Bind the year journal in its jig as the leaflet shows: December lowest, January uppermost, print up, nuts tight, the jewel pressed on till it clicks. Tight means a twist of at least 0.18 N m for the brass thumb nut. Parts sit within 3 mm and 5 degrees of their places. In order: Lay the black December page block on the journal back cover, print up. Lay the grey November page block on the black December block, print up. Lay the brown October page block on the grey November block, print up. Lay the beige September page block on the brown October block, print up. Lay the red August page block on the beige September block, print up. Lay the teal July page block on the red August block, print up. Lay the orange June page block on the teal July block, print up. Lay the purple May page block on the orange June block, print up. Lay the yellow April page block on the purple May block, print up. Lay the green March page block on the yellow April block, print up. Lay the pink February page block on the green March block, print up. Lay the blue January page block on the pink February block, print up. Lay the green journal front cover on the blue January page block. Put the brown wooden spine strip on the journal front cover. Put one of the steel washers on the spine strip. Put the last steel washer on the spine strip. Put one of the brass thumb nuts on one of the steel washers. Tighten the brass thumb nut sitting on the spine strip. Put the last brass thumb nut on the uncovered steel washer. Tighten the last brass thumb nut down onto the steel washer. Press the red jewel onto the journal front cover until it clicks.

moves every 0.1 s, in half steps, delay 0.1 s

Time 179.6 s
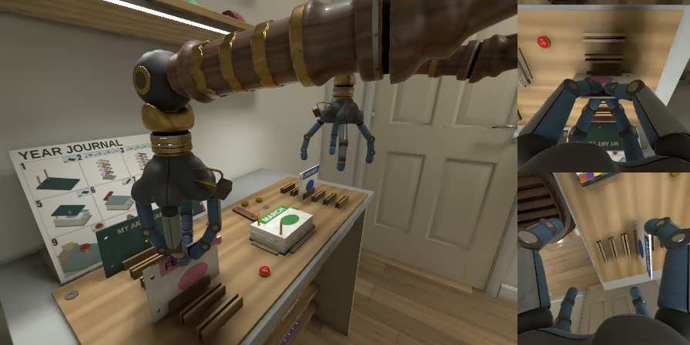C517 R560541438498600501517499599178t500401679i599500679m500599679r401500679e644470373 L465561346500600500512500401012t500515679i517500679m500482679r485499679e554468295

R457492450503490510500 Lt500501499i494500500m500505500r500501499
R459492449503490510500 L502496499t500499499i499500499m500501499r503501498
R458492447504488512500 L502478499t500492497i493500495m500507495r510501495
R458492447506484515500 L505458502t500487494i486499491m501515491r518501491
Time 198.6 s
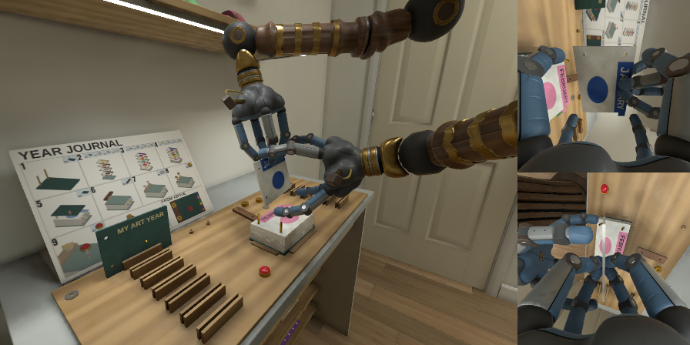C517 R506532398525596485477521595004t500487678i513500677m501512678r488499678e592453400 L515542394417529548447432449170t500594679i595500679m500405679r404500679e575470268

L480510509i496500500m500504500r503500500
Ri483494490m495481488r518506489 Lt500498500i496500500m500505500r503500500
L501498497t500498500i496500500m500505500r504500500
Lt500497500i496500500m500505500
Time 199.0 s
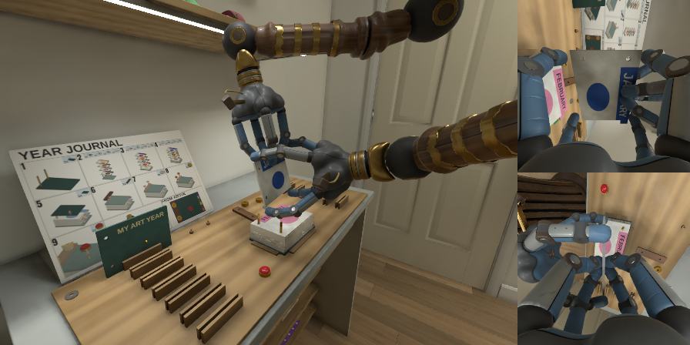C517 R506533398525596485477521595004t500487678i513500677m501512678r488499678e592453400 L511543395418528549447432450162t500592679i590500679m500410679r407500679e575470271

Li496500500m500505500r504500500
Lt500497500i495500500m500505500r504500500
Lt500497500i495500500m500505500r504500500
Lt500501500i495500500m500505500r499500500
Li499500500m500499500
Lt500496500i496500500m500504500r505500500
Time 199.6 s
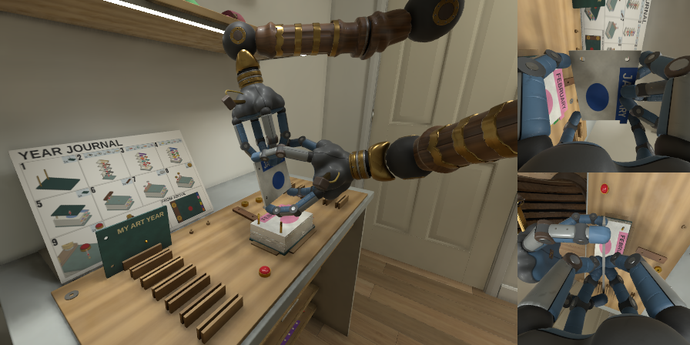C517 R506533398525596485478521595004t500487678i513500678m501512678r488499678e592453400 L511543395418529549447432450154t500590679i584500679m500417679r409500679e575470271

Ri483493490m494481488 Lt500492500i492500500m500509500r512500500
Lt500489500i488500500m500514500r515499501
Li488501500
Li489503500m497510500
Li490505501r511497501
Lm495509501
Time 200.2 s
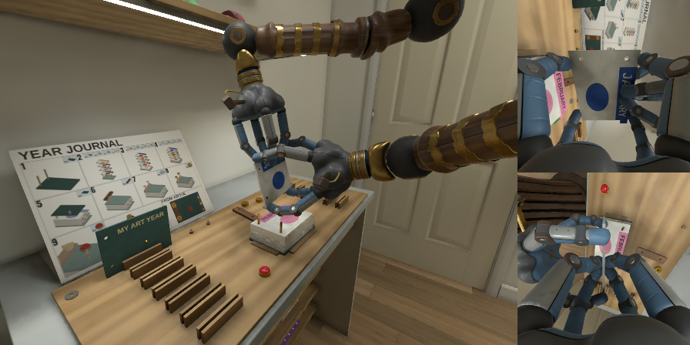C517 R506533398525596485477521595005t500487678i513500678m501512678r488499678e592453400 L511543395418529549447432450145t500586679i580498679m502421679r414502679e575470271

Li491506501r512496501
Rt500507496i491496495m497490494r509504495
R502496499t500501500i499500500m500499500r501500500
R499484503501500502500t500499500i501500500m500501500r499500500
R496464505506500506500t500499500i501500500m500501500r498500500 Li491506500m494508500r511495501
R492444511509500513500t500498499i501499499m499501499r498501499
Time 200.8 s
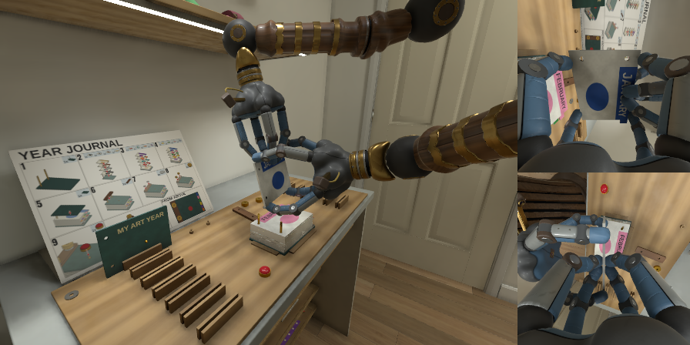C517 R506530399524596486477520595009t500485679i515501679m502514679r486498679e592453400 L511543395418529549447432450145t500586679i580499680m502422680r414502679e575470271

R495430516510502519500t500498499i502499499m499502499r498501499
R513436534512506518500t500491500i509500500m499510500r491501500 L503498501497500495500
R543460559509510513500t500490501i511500501m499512501r489501501 L505500504489502483500i491507500
R559482573507512510500t500492501r490500501 L508502507481502474500
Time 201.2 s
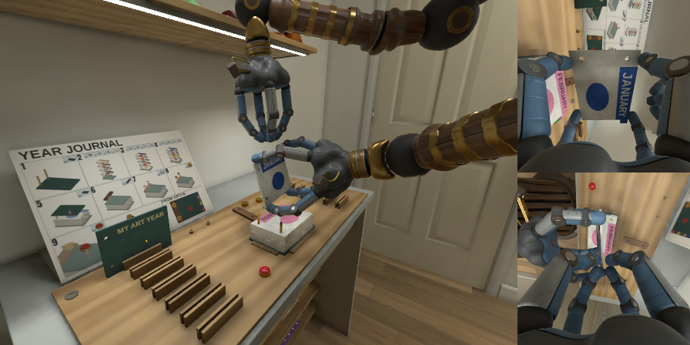C517 R506517405511599493478509597020t500479678i519500678m500519678r481499678e600458399 L511544395419532549444433451146t500586679i581498679m502421680r413502679e575470271

R562490573506512508500i505500501r494500501 L510502510476504468500i491508500m493509500r512494501
R559492568506512506500 L508504511474504464500
R559496564506514506500m500501500 L508504511475504461500
R563500562507514505500 L508506511474504460500m492509500r513493501
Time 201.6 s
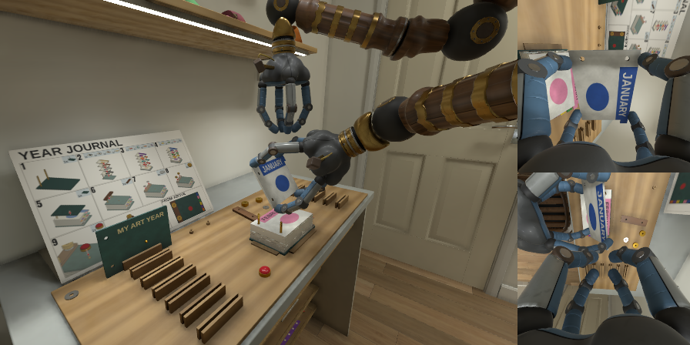C517 R519515421503600497487504599032t500474679i526500679m500526679r474500679e614463397 L513546397431559542427441464146t500587679i581499679m502421680r413502679e576470269

R569514554506514503500 L511512512470504457500
R579532546504516503500 L510516515468504453500m492509499r512493500
R583548537503516501500 L510520515466506450500
R583556528502516499500 L510526515465506451500
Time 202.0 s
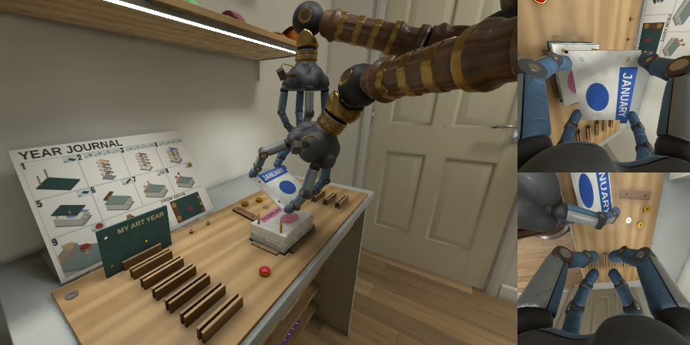C517 R534520432500600499499501600033t500474679i526500679m500526679r473500679e626467391 L516550400457586528410462478146t500586679i581499679m502421679r414501679e573471279

R583560524502516499500 L508532516466504453500
R583560524502518499500 L508538514468504453500
R579558521502516499500 L506534508473504462500
R576554519502514499500 L505522504480502472500
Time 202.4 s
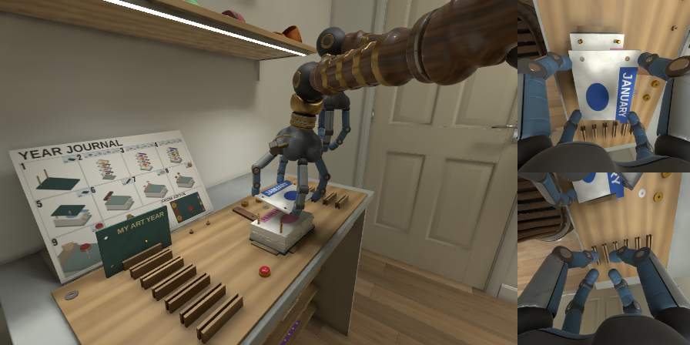C517 R552533439500600499511501599033t500474679i526500679m500526679r473500679e637470381 L519558403489599507401490487146t500586679i581499679m502421679r413501679e565469300

R562542514502512499500 L503512501489500483500r512492501
R543530509502510499500
R525516505 L502500495499500498500
L500500496
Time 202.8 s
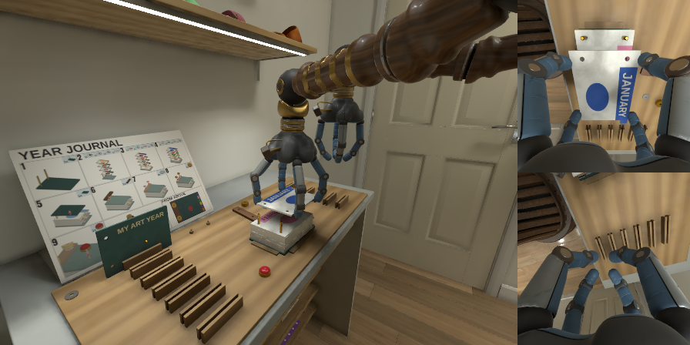C517 R564542442500600500520501598033t500474679i526500679m500526679r473500679e643471375 L520561403499600500401499488146t500586679i581499679m502420679r413501679e560466310

hold
hold
hold
hold
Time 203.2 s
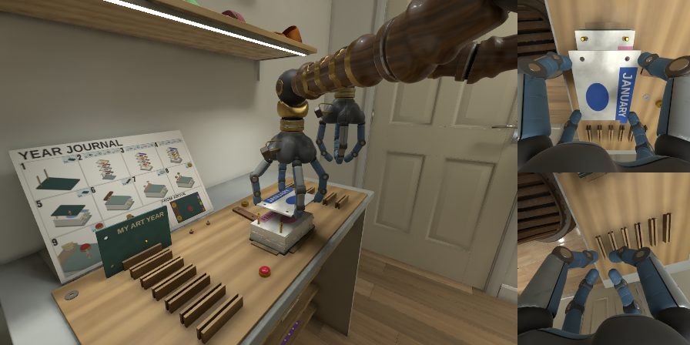C517 R564542442500600500520500598033t500474679i526500679m500526679r473500679e643471374 L519561403500600500401500488146t500586679i581499679m502420679r413501679e560466310

hold
R500498496 L500498496
L500498496
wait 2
L492502484
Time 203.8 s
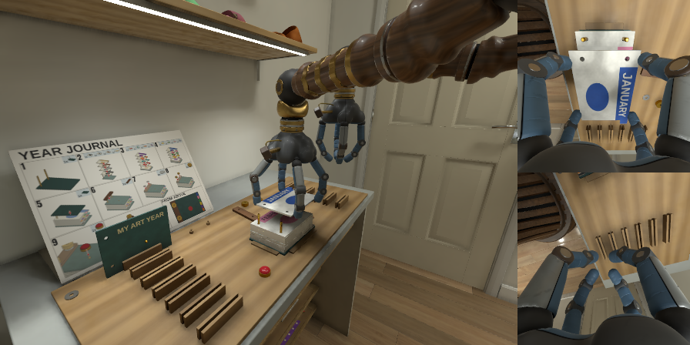C517 R564542442500600500520500598033t500474679i526500679m500526679r473500679e643471374 L519561403500600500401500488146t500586679i581499679m502420679r413501679e560466310

L481506474
L481510474500502500500
L487510480
L494510489
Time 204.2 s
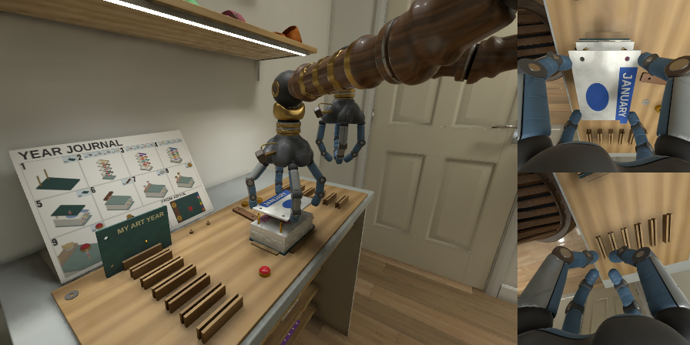C517 R564542442500600500520500598033t500474679i526500679m500526679r473500679e643471374 L516562399500600500401500489146t500586679i581498679m502420679r413501679e560467307

L498510496
L500512500
L502516499
L501524497
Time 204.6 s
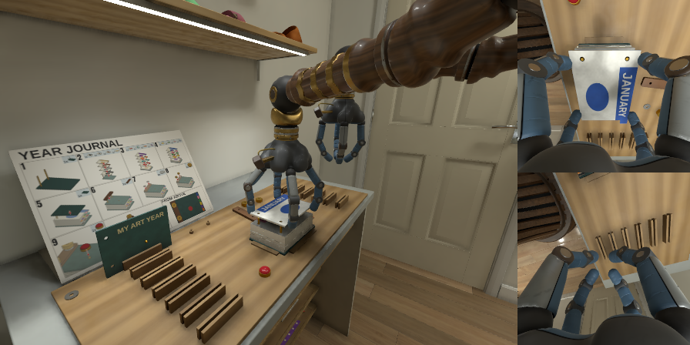C517 R564542442500600500520500598033t500474679i526500679m500526679r473500679e643471374 L515565398500600500401500489146t500586679i581498679m502420679r413501679e559467308

L501526497
L501516497
hold
L501498497
